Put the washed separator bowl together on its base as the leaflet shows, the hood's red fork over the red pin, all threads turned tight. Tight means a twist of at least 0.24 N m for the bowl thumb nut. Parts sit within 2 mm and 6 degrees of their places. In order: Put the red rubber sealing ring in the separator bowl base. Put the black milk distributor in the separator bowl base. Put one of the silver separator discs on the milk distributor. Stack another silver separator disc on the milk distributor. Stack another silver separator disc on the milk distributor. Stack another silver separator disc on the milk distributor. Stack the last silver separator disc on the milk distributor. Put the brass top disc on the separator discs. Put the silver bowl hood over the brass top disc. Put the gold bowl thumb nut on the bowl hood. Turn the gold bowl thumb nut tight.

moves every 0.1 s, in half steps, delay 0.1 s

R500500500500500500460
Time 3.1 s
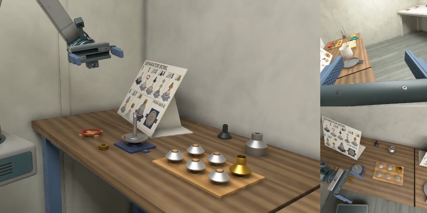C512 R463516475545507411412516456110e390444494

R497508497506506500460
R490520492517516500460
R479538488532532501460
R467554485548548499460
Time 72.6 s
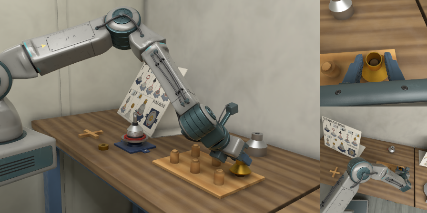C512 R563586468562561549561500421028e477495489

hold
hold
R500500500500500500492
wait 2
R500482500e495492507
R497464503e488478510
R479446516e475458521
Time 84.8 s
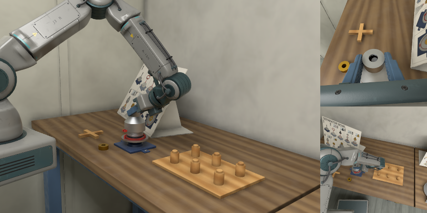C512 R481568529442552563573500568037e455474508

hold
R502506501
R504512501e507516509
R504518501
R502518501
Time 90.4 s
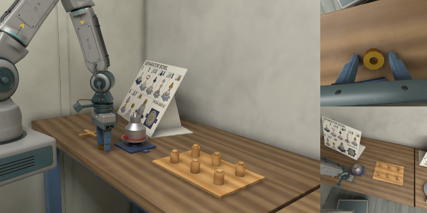C512 R456598520500600500449500586053e425456515

R500500500500500500470
hold
hold
hold
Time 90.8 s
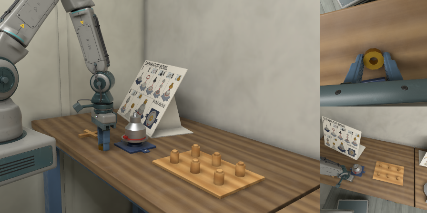C512 R456598520500600500449500586034e425456515

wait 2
R500480500500496500500
R503460499500488500500
R512444502500460500500e458472482
R519440505498430499500e468472473
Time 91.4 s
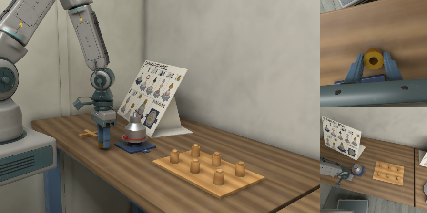C512 R456593520500600501444500583034e420452513

R527436508498410499500e476470461
R528436506498404499500
R528436506500404500500
R527436508500404500500
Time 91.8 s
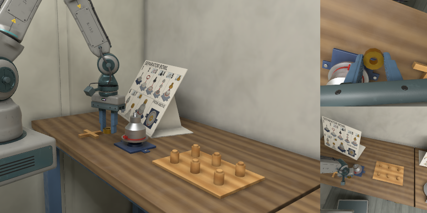C512 R461580522500600500406500534034e416446504

R527440508501404498500
R527448508501402498500
R527460508498402499500
R527470508498404499500
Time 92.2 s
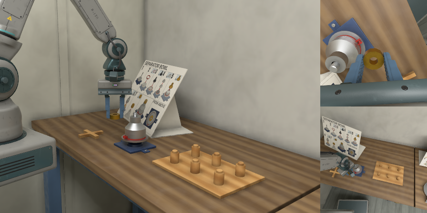C512 R467569524500600500406500466034e417443495

R527478508500404500500
R527484508500404500500e516500491
R527490508500404500500e519504494
R526494510500404500500e521504495
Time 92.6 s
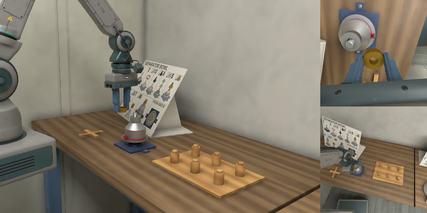C512 R472564526500600500448499415034e420443493

R527496508500406500500
R526498505501412498500
R519500505501430498500
R513498505500452500500
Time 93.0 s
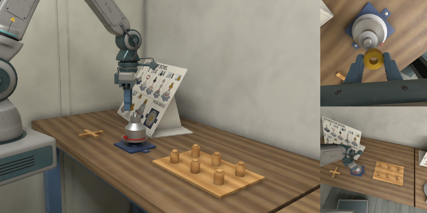C512 R478564527500600500509500400034e425444491

R507498503500474500500
hold
hold
hold
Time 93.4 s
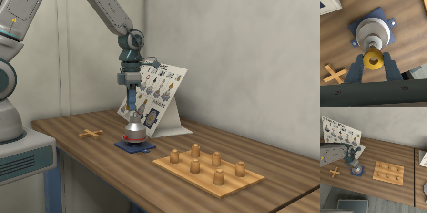C512 R479564528500600500525500403034e426444491

hold
R511504504
R521508508
R519514507
R509518504
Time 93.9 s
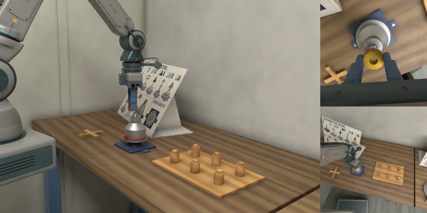C512 R481565529500600500525500403034e429446492

R502520501
R500520500
R500514500
hold
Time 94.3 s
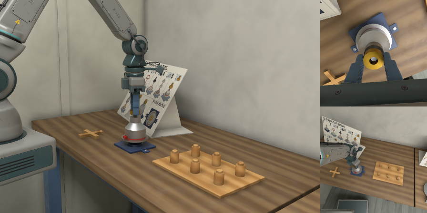C512 R482569529500600500525499403034e430447494

hold
R498502499502544501500
R498502499502590501500
R498502499502616501500e481504529
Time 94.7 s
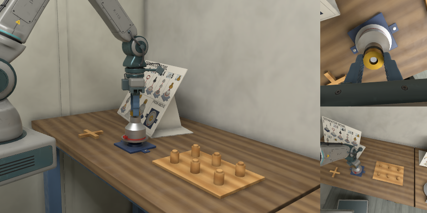C512 R482569529500600500516500401034e430447494

R498502499502618501500
R498502499502620501500
R498502499502620501500
R498502499502620501500
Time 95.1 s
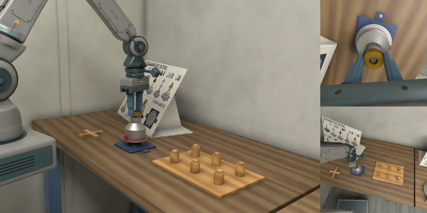C512 R482569529500600500431500428034e425448501

R499502497502618501500e480506531
R499502497502618501500
R497502497500620500500
R497502497500620500500
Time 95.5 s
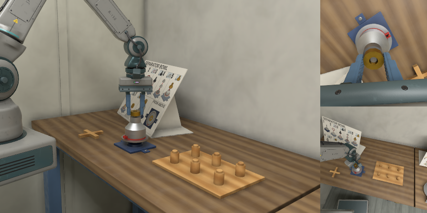C512 R483569529500600500400500501034e422449507

R497502497500620500500
R496502499501618503500e476516536
R496502499501618503500
R494502498501618503500
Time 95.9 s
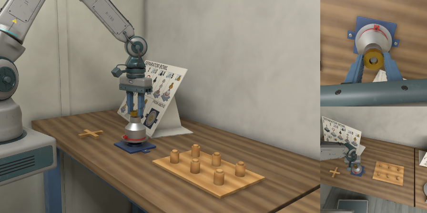C512 R483569529500600500433500575034e417452514

R494502498501620503500
R494502498501620503500e478522541
R494502498501618503500
R494502500501618503500
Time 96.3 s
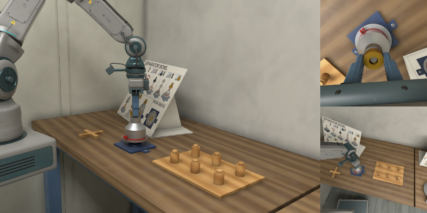C512 R483569528501600500500500600034e414455520

R494500500501618503500e477530543
R496500500501620503500
R496500500501620503500
R496500500501618503500
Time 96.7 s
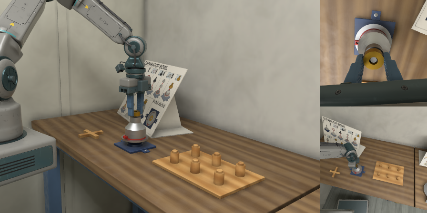C512 R483569528501600499580500560034e408463530

R495500502501618503500e479540539
R495500502501618503500
R497500503501612503500
R497500503502574501500
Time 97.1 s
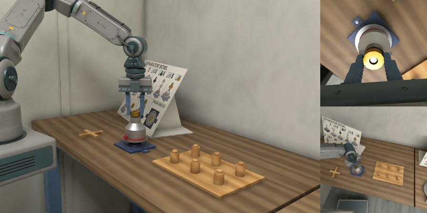C512 R483569528501600499598499482034e404470538

hold
hold
hold
R497500503501500503510
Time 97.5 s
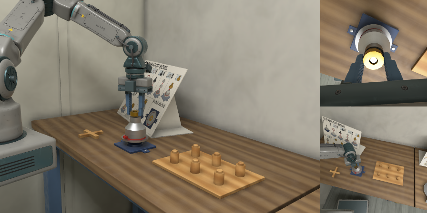C512 R483569528501600499592499461034e403472539

Re500504504
hold
hold
R501500498500476500500
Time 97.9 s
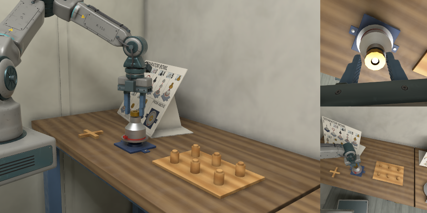C512 R482569528500600500592500461044e403472539

R501500498501434498500
R501498498501400498500
R500498500501386498500e516462463
R500498500500384500500
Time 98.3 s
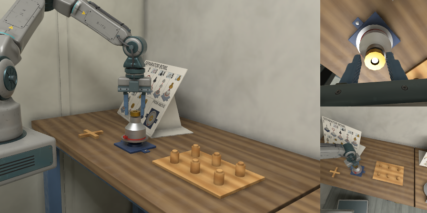C512 R482569528500600500598500519044e406466534

R499500502500386500500
R500498500500386500500
R501500498501386498500e521470461
R500500500501386498500
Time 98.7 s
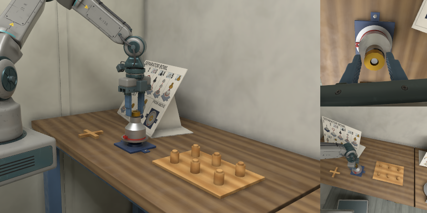C512 R482569528500600500554500584044e410459525

R500500500500386500500
R500498500500386500500
R500500500500386500500e522480465
R500500500501386498500
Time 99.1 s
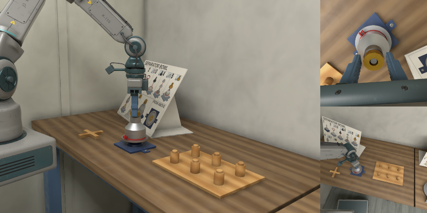C512 R482569528500600500477500597044e415454517

R500500500501386498500
R501500498500386500500
R501500498498386499500
R500500500498386499500e519490473
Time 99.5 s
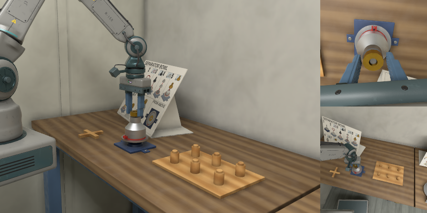C512 R482569528500600500414500551044e420451510

R500500500500386500500
R500500500500386500500
R502500501501386498500
R500498500501384498500
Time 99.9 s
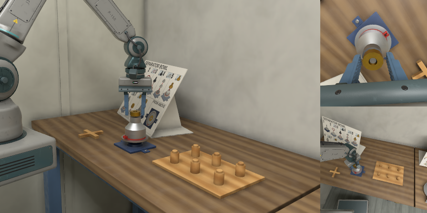C512 R482569529500600500404500473044e424449504

R500500500500386500500e515494476
R500500500500386500500
R500500500500386500500
R500500500500386500500
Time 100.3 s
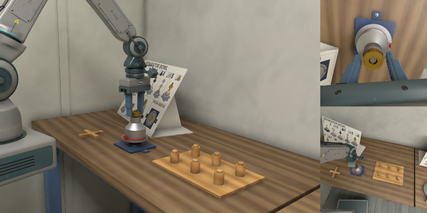C512 R482569529500600500453500412044e427448499

R500500500500386500500
R500500500500410500500
R500500500500452500500
R498500499
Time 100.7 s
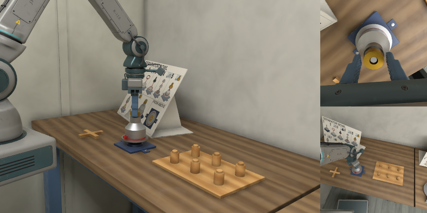C512 R482569529500600500512500401044e430447494

hold
R500500500500502500483
hold
hold
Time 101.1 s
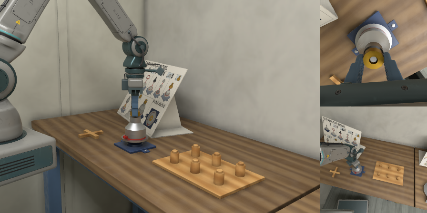C512 R482569529500600500512500401034e430447494

hold
R500500500500524500492
R500500500500566500500e484502520
R500500500500600500500
R500500500500612500500
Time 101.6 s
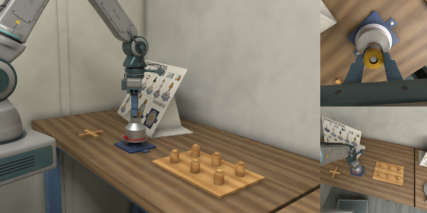C512 R482569529500600500483500401034e428448497

R501500498500614500500
R501500498500616500500
R501500498500616500500e480506531
R499500497500614500500
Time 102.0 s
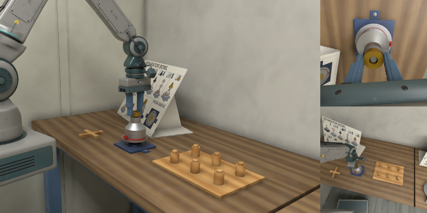C512 R482569529500600500417500444034e425448503

R499500497500614500500
R497500497500614500500
R497500497500616500500e479510533
R497500497502616501500
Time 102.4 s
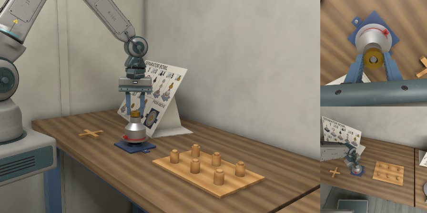C512 R483569529500600500401500511034e422450507

R495500496502614501500
R495500496499614502500e476516536
R495500496499614504500
R494500498501614503500
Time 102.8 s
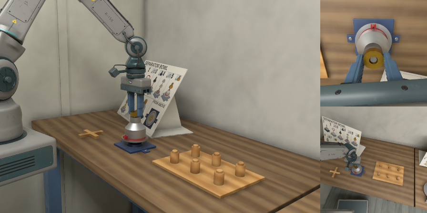C512 R483569529501600500447500585034e416453516

R494500498501614503500e476520540
R494500500501616503500
R494500500501616503500
R494500500501614503500
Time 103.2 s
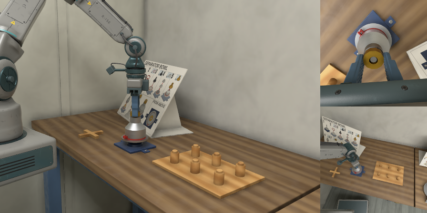C512 R483569528501600499525500597034e411458524

R493500502503614503500e479530539
R493500502503614503500
R495500502501614503500
R495500502501614503500e479538539
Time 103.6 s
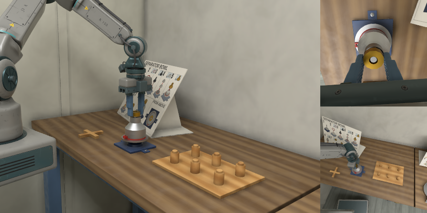C512 R483569528501600500587500549034e407464532

R495500502501614503500
R497500503501614503500
R497500503501590503500
R497500503501548503500
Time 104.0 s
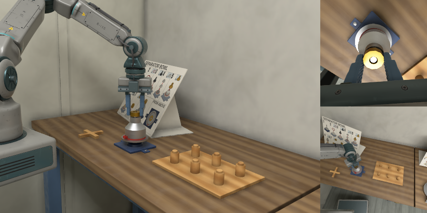C512 R483569528501600500598499481034e404470537

hold
hold
hold
R499500504501498503510
